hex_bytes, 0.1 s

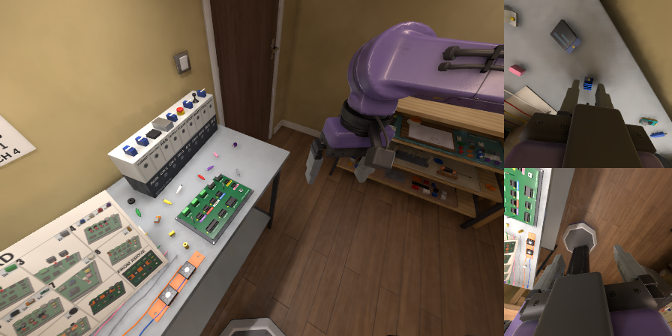R 171 304 260, 0 100 0, 100 0 5, 94. L -739 651 139, 0 100 0, -11 0 99, 33. Base. Camera 1544, 0 74 68, 100 0 0

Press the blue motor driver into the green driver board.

80080080080080080000080280081E800800800A68800800800
